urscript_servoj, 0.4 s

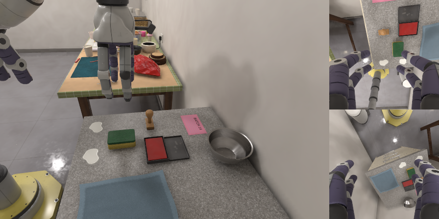R joints 128 26 -106 80 -57 98 138, 716 -205 1176, 0 0 -100, -6 100 0, 202, tips 30 -117 235, 29 116 235, -29 116 235, -29 -116 235. L joints 121 10 -121 57 -51 89 -32, 847 139 1064, -2 0 -100, 34 -94 -1, 105, tips 29 71 235, 29 -60 235, -29 -60 235, -29 60 235. Torso joints 533. Camera 1126 -365 1352, -19 80 -57, 97 26 4
servoj([2.2329, 0.4552, -1.8569, 1.3993, -1.0004, 1.7022, 2.4024]) # right
rq_move(0) # right
set_thumb([0.030, -0.117, 0.235]) # right
set_index([0.029, 0.116, 0.235]) # right
set_middle([-0.029, 0.116, 0.235]) # right
set_ring([-0.029, -0.116, 0.235]) # right
servoj([2.1109, 0.1661, -2.1071, 0.9977, -0.8898, 1.5546, -0.5535]) # left
rq_move(122) # left
set_thumb([0.029, 0.071, 0.235]) # left
set_index([0.029, -0.060, 0.235]) # left
set_middle([-0.029, -0.060, 0.235]) # left
set_ring([-0.029, 0.060, 0.235]) # left
set_torso([0.533])

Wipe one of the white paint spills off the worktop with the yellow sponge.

servoj([2.2328, 0.4572, -1.8563, 1.4023, -1.0005, 1.6994, 2.4037]) # right
servoj([2.0279, 0.0579, -2.1163, 0.9014, -0.8979, 1.4901, -0.4545]) # left
rq_move(153) # left
set_thumb([0.029, 0.053, 0.235]) # left
set_index([0.029, -0.052, 0.235]) # left
set_middle([-0.029, -0.052, 0.235]) # left
set_ring([-0.029, 0.052, 0.235]) # left
